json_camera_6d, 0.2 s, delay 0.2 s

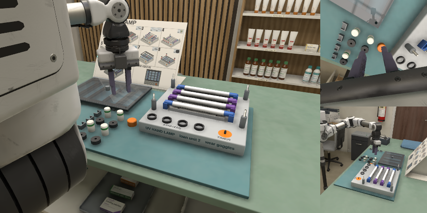R -120 -54 664, 0 88 48, 94 -16 30, 35. Base. Camera 394, 1 -88 -48
{"arm": {"position": [-0.120, -0.054, 0.664], "rotation": [-0.346, -0.453, 0.822, 0.938, -0.163, 0.305], "gripper": 0.035}, "base": [0.000, 0.000, 0.000]}

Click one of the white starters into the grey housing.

{"arm": {"position": [-0.130, -0.011, 0.689], "rotation": [-0.315, -0.453, 0.834, 0.949, -0.142, 0.282], "gripper": 0.036}, "base": [0.000, 0.000, 0.000]}
